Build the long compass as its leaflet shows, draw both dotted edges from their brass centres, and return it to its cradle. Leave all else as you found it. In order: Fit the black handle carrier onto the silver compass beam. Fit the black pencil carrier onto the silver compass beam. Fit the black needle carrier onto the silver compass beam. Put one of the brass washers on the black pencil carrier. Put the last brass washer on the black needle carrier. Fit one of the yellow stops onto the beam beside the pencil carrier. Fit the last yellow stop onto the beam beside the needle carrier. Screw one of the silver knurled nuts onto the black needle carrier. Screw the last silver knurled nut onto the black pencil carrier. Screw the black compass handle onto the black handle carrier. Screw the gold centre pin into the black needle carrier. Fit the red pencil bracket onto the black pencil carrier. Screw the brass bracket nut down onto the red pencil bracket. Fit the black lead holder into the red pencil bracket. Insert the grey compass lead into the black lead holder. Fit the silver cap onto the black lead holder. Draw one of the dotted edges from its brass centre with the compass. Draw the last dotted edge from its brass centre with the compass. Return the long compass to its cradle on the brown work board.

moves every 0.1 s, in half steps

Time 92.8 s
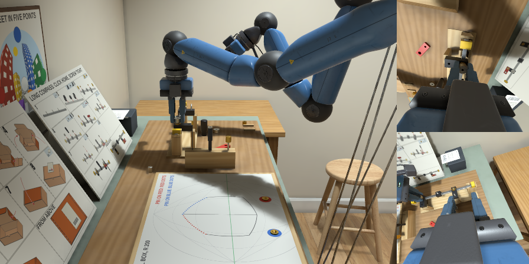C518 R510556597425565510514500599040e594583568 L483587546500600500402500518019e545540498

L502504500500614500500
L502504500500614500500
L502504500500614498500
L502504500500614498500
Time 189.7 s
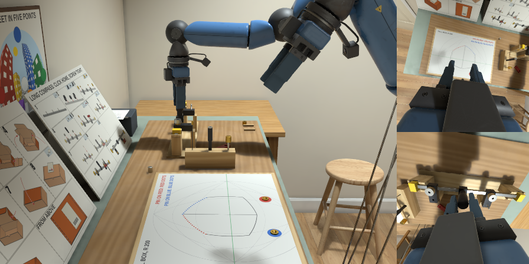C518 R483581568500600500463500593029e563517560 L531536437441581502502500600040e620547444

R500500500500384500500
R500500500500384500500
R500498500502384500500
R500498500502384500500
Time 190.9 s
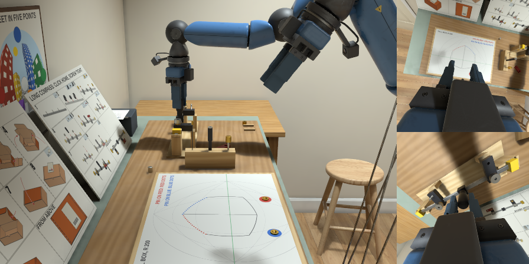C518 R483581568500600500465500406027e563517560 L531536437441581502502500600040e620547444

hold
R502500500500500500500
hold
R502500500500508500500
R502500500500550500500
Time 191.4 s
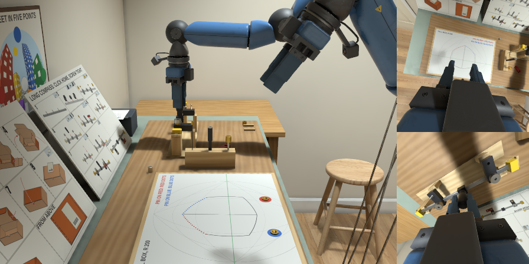C518 R483581568500600500463500407022e563517560 L531536437441581502502500600040e620547444

R500500500500594500500
R500500500500612500500
R500500500500616500500
R500500500500616500500
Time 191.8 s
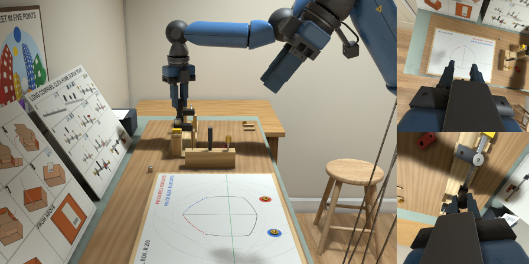C518 R483581568500600500408500461022e563517560 L531536437441581502502500600040e620547444

R500500500500616500500
R500500498500616500500
R500500498500616500500
R500500500500618502500
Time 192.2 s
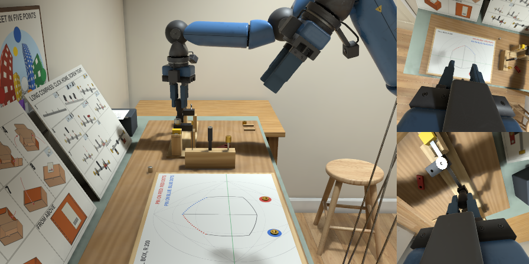C518 R483581568501600500411500546022e562516560 L531536437441581502502500600040e620547444

R500500500500618502500
R500500500500616500500
R500500500500616500500
R500500500500616500500
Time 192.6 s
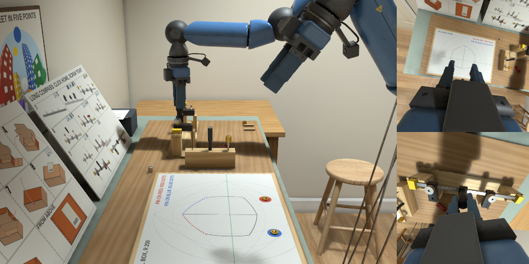C518 R483581568501600500480500598022e562516560 L531536437441581502502500600040e620547444

R500500500500616502500
R500500500500618502500
R500500500500618500500
R500500502500616500500
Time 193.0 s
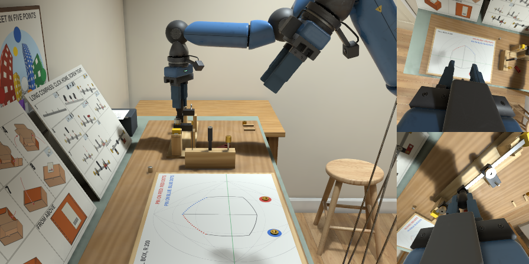C518 R483581568500600500563500577022e562516560 L531536437441581502502500600040e620547444

R500500502500616500500
R500500500500616500500
R500500500500616500500
R500500500500616500500
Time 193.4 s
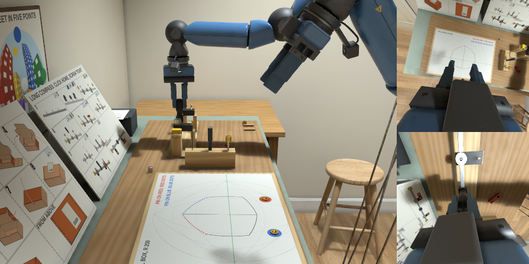C518 R483581568500600499600500500022e562516560 L531536437441581502502500600040e620547444

R500500500500616500500
R502500500500618500500
R502500500500618500500
R502500500500616500500
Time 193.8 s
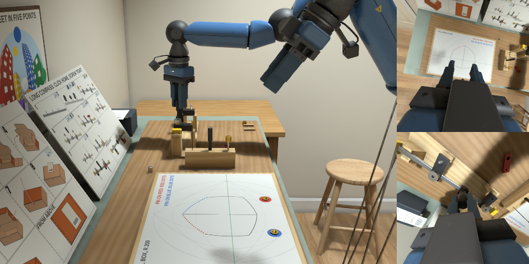C518 R483581568500600500563500422022e563517560 L531536437441581502502500600040e620547444

R500500500500608500500
R500500500500568500500
hold
hold
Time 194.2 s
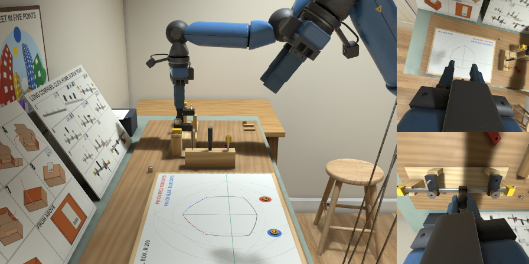C518 R483581568500600500516500401022e563517560 L531536437441581502502500600040e620547444

R502500500500500500500
hold
R500500500500500500510
R500500500500500500507
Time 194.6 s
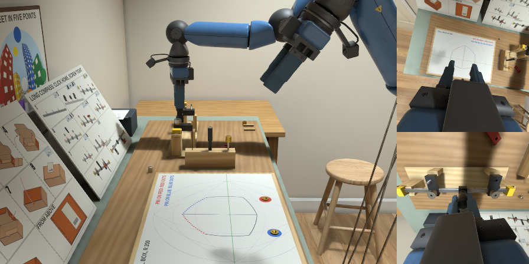C518 R483581568500600500516500401022e563517560 L531536437441581502502500600040e620547444

hold
hold
R500500500500492500500
R500500500500450500500
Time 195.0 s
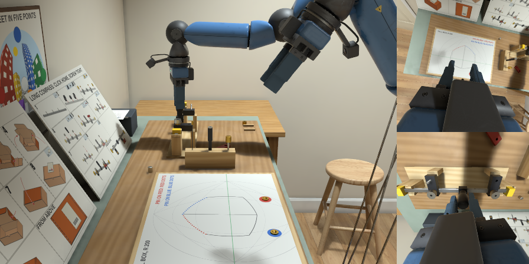C518 R483582568500600500518500402029e563517560 L531536437441581502502500600040e620547444

R500498500500406500500
R500498500500388500500
R502498500500384500500
R502500500500384500500
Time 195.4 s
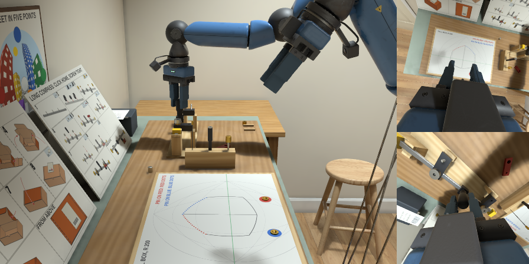C518 R483581568500600500582500443029e563517560 L531536437441581502502500600040e620547444

R500500500500384500500
R500498500500384500500
R500498500500384500500
R502500500500384500500
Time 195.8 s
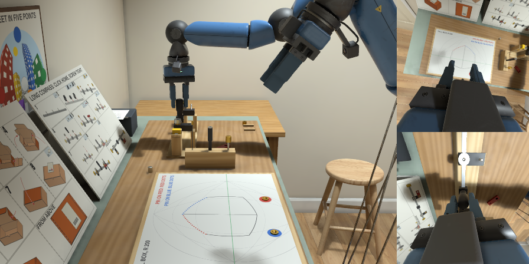C518 R483581568500600500596500528029e563517560 L531536437441581502502500600040e620547444

R500500500500384500500
R500500500500382500500
R500498500500382500500
R502500500500384500500
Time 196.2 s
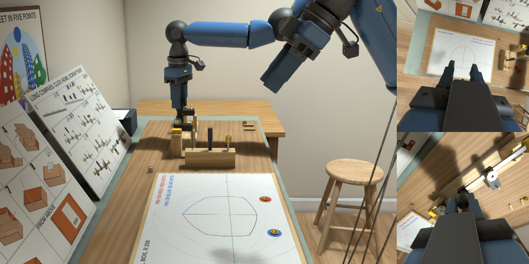C518 R483581568500600500539500592029e562516560 L531536437441581502502500600040e620547444

R502500500500384500500
R500500500500384500500
R500498500500384500500
R500498500500384500500
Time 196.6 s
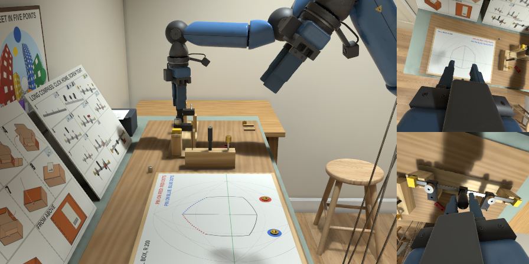C518 R483581568500600500453500588029e562516560 L531536437441581502502500600040e620547444

R500500500500384500500
R500500500502384500500
R500500500502382500500
R502500500500382500500
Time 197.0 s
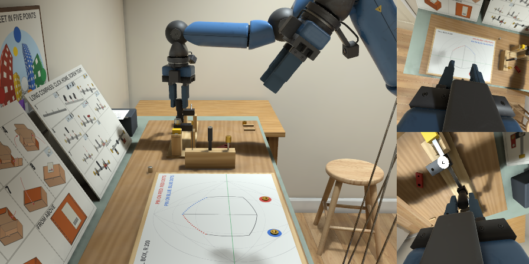C518 R483581568500600501402500519029e562516560 L531536437441581502502500600040e620547444

R500498500500384500500
R500498500500384500500
R500500500500384500500
R500500500500384500500
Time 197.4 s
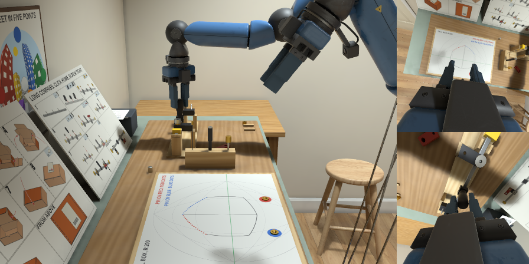C518 R483581568500600501423500436029e563517560 L531536437441581502502500600040e620547444

R500500500500392500471
R500498500500432500500
R502498500500476500500
hold
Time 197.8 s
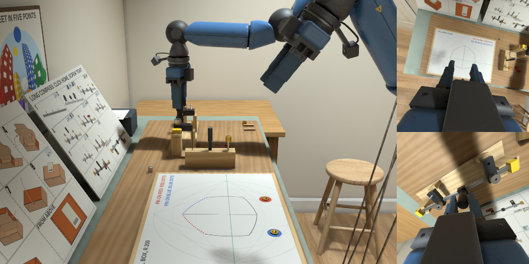C518 R483581568500600500465500406029e563517560 L531536437441581502502500600040e620547444

R500500500
hold
R500500500500508500500
R500500500500550500500
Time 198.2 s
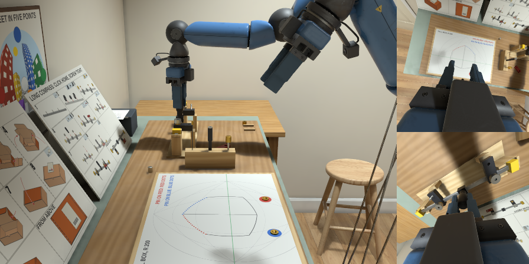C518 R483581568500600500463500407022e563517560 L531536437441581502502500600040e620547444

R500500500500594500500
R500500500500612500500
R500500500500616500500
R500500500500616502500
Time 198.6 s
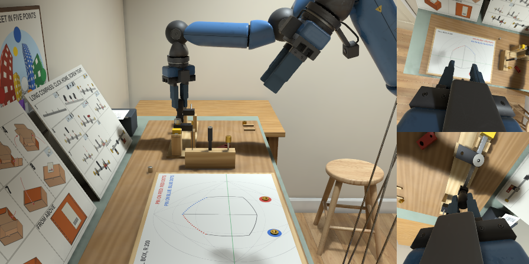C518 R483581568500600501408501461022e562516560 L531536437441581502502500600040e620547444

R500500500500616502500
R500500500500616500500
R500500500500616500500
R500500500500618500500
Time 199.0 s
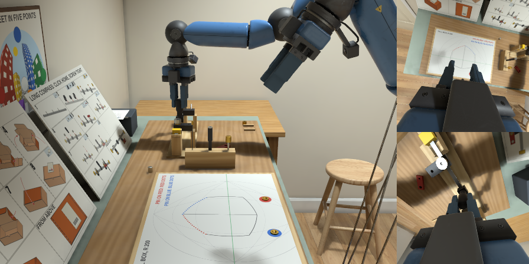C518 R483581568501600501411500546022e562516560 L531536437441581502502500600040e620547444

R500500500500618502500
R500500500500616502500
R500500500500616500500
R500500500500616500500
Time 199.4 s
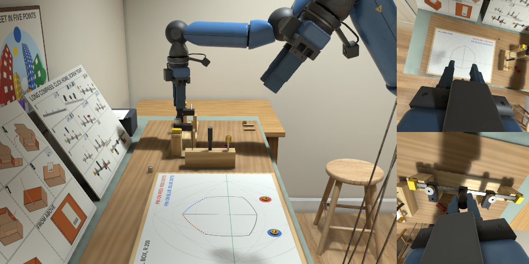C518 R483581568501600500480500598022e562516560 L531536437441581502502500600040e620547444

R500500500500616500500
R500500500500618500500
R500500500500618500500
R500500500500616502500
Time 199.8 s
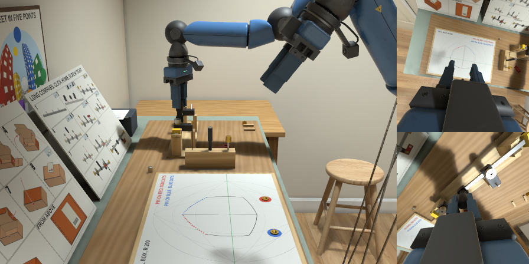C518 R483581568501600499563500577022e562516560 L531536437441581502502500600040e620547444

R500500500502616500500
R500500500500616500500
R500500500500616500500
R500500500502616500500
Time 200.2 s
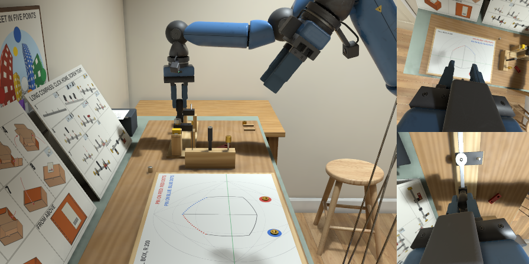C518 R483582568500600499600500500022e562516560 L531536437441581502502500600040e620547444

R500500500502618500500
R500500500500618500500
R500500500500616500500
R500500500500616500500
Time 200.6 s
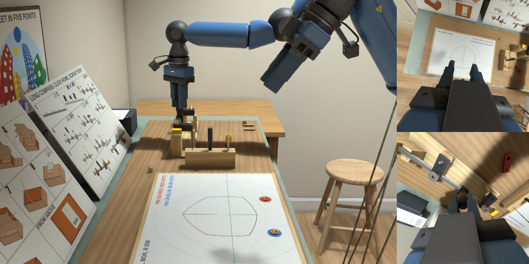C518 R483582568500600500563500422022e563517560 L531536437441581502502500600040e620547444

R500500500500608500500
R500500500500568500500
R500500500500524500500
hold
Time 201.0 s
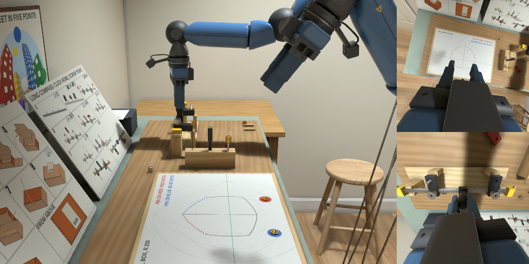C518 R483582568500600500516500401022e563517560 L531536437441581502502500600040e620547444

hold
R500500500500500500510
R500500500500500500507
hold
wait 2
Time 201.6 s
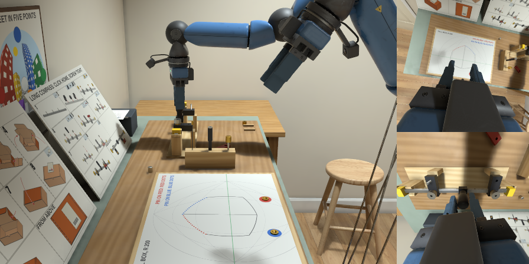C518 R483582568500600500516500401029e563517560 L531536437441581502502500600040e620547444

hold
R502500500500492500500
R502498500500454500500
R500498500500414500500
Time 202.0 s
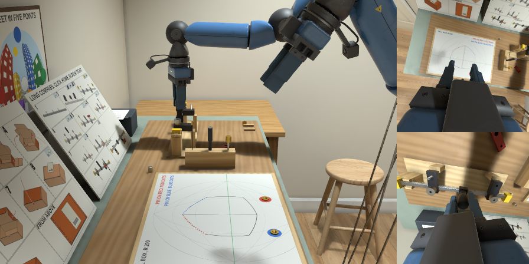C518 R483582568500600500539500408029e563517560 L531536437441581502502500600040e620547444

R500498500500396500500
R500500500500392500500
R500500500500392500500
R500500500500392500500
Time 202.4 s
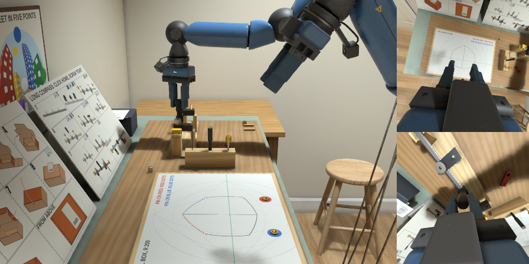C518 R483582568500600500594500465029e563517560 L531536437441581502502500600040e620547444

R502500500500394500500
R502500500500394500500
R500498500500392500500
R500498500500392500500
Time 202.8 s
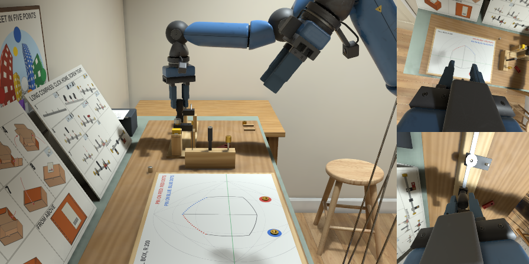C518 R483582568500600500589500545029e563517560 L531536437441581502502500600040e620547444

R500500500500392500500
R502500500500392500500
R500498500500392500500
R500500500500394500500
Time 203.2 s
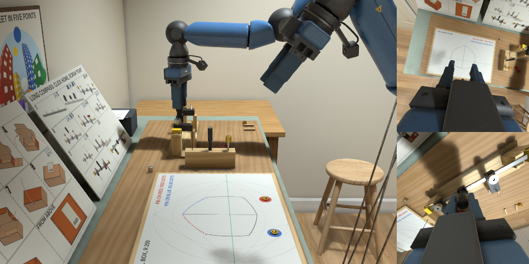C518 R483582568500600500528500596029e563517560 L531536437441581502502500600040e620547444

R500500500500394500500
R502500500500400500471
R500498500500438500500
R500498500500478500500
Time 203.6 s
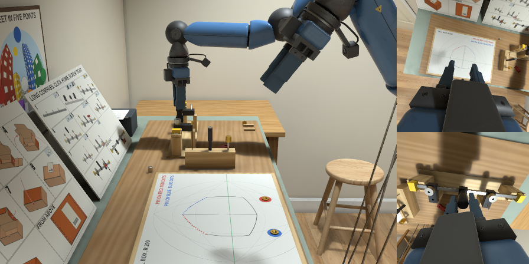C518 R483582568500600500471501596029e562516560 L531536437441581502502500600040e620547444

hold
hold
hold
hold
hold
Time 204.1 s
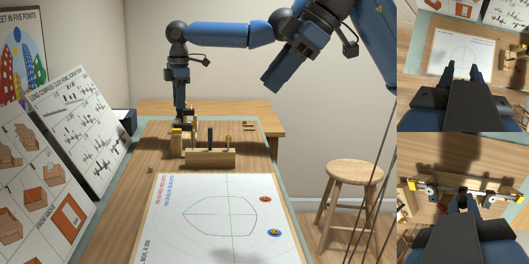C518 R483581568500600500470500596022e562516560 L531536437441581502502500600040e620547444

R502500500500508500500
R502500500500546500500
R500500500500586498500
R500500500500604498500
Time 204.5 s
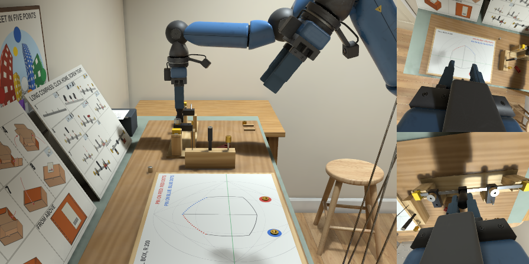C518 R483581568500600500504500600022e562516560 L531536437441581502502500600040e620547444

R502500498500608500500
R502500500500608500500
R500500500500606500500
R500500500500608500500
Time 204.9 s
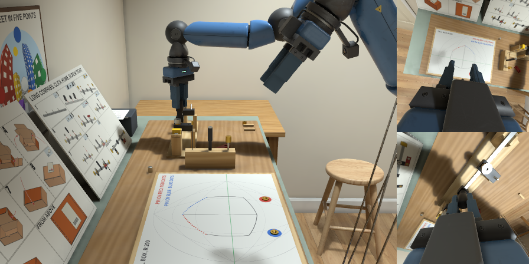C518 R483582568500600500576500565022e562516560 L531536437441581502502500600040e620547444

R500500500500608500500
R500500500498608500500
R500500500498608500500
R500500498500608502500
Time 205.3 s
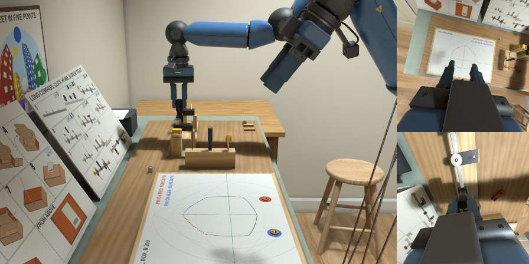C518 R483582568500600500599500489022e562516560 L531536437441581502502500600040e620547444

R500500498500608502500
R500502500498610502500
R502502502498612500500
R502502502500612500500
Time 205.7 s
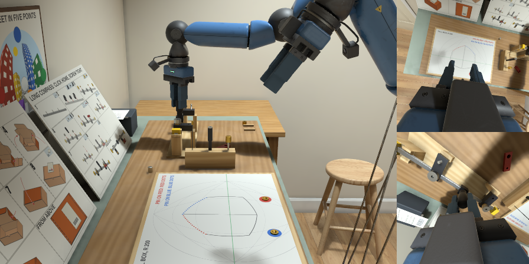C518 R483582568499600499562500421023e563517560 L531536437441581502502500600040e620547444

R504500501500606500500
R502500498500568500500
hold
R502500500500508500500
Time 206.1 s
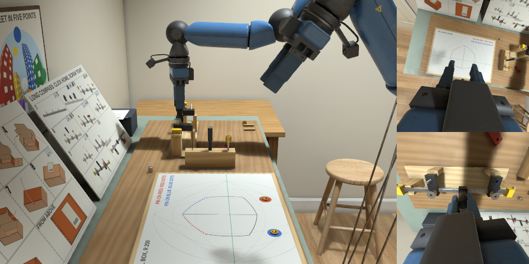C518 R483582568499600500518500402022e563517560 L531536437441581502502500600040e620547444

hold
hold
hold
R500500498500502500514
hold
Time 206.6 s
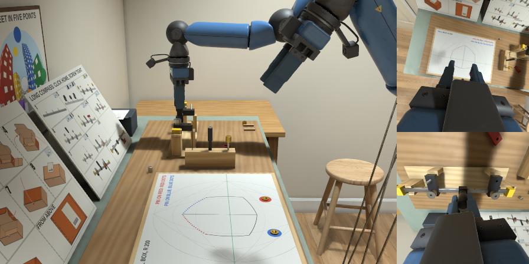C518 R483582568499600500517500401022e563517560 L531536437441581502502500600040e620547444

hold
R500498500
R500498500500502500500
hold
hold
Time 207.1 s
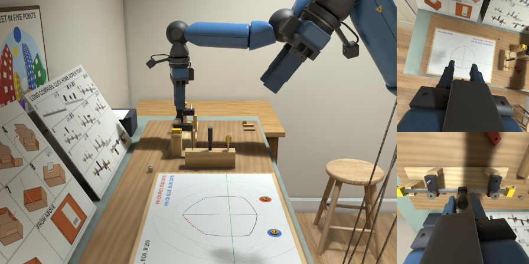C518 R483582568499600500516500401036e563517560 L531536437441581502502500600040e620547444

hold
R500484500
R500468500
R502448498500496500500
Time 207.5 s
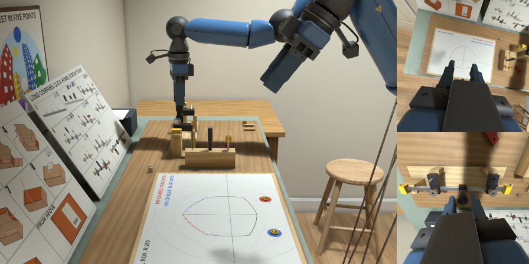C518 R483577568499600500516500401036e563517560 L531536437441581502502500600040e620547444

R507436493500488500496
R515450480500468498500
R521476469500448498500
R528494459500430500500
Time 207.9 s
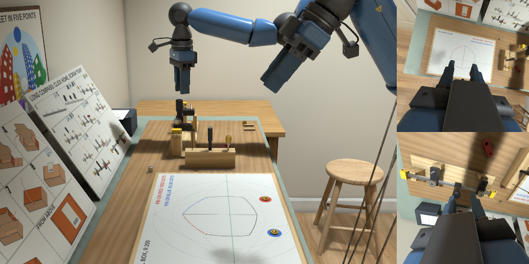C518 R487568563499600500545500411036e565520558 L531536437441581502502500600040e620547444

R531504454500420500500
R533508452500418500500
R533508452500418500500
R533508452500416498500
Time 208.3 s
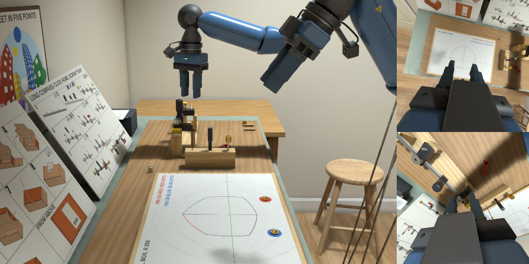C518 R494570552499600500589501454032e572526553 L531536437441581502502500600040e620547444

R533508452500416498500
R531508450500416500500
R531508450500416500500
R533508452500416500500
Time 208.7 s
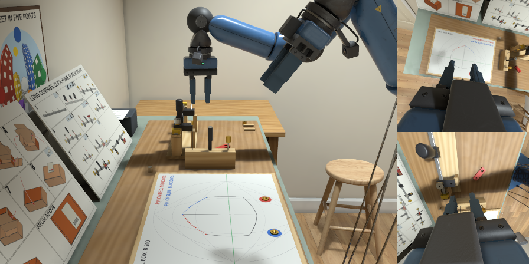C518 R501571541499600500599501517032e578531549 L531536437441581502502500600040e620547444

R533508452500416498500
R533508452500418498500
R531508452498418500500
R533508452498416500500
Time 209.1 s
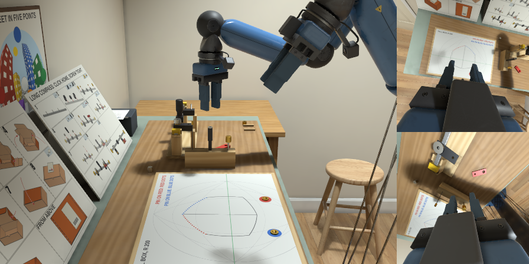C518 R508573530500600500569500572032e584534545 L531536437441581502502500600040e620547444

R533506452500416500500
R533508452500416500500
R531508452500418498500
R530508456500422498500
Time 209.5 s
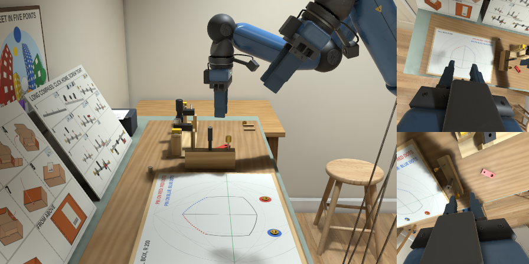C518 R515575520501600500513500599032e589536541 L531536437441581502502500600040e620547444

R526508459500430500500
R520520470500446500500
R515530482500466500500
R507530491500484500500
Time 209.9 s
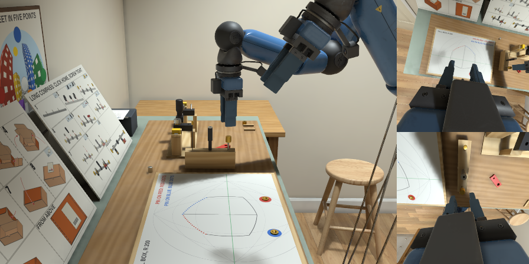C518 R519580514500600500477500597032e592538540 L531536437441581502502500600040e620547444

R500522498
R500512500
R500504500
R500502500
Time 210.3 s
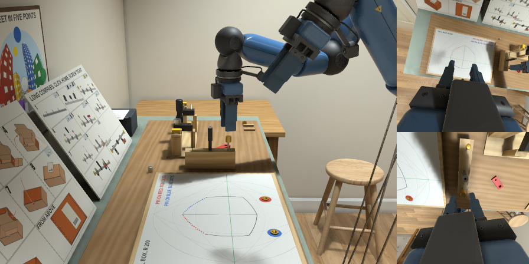C518 R519582514500600500477500597032e593538540 L531536437441581502502500600040e620547444

hold
hold
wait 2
R502508500
R504520501498500502500
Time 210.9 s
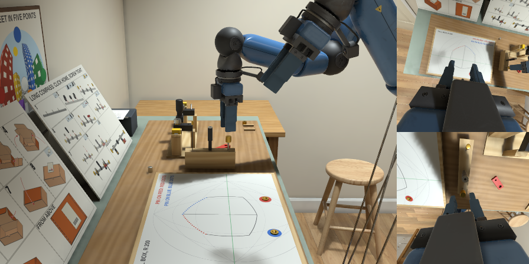C518 R519583514500600500477500597032e593538540 L531536437441581502502500600040e620547444

R504532501
R502536500500500502500
R500530500
R500520500
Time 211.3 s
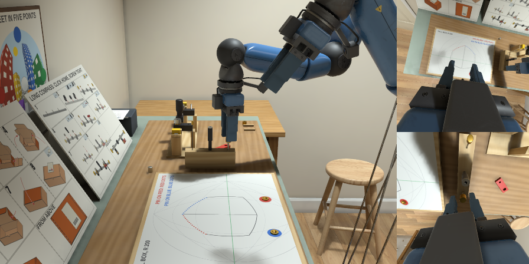C518 R520590514499600500477500597032e595539540 L531536437441581502502500600040e620547444

hold
R500502500
R500500500500500500468
hold
R500498500
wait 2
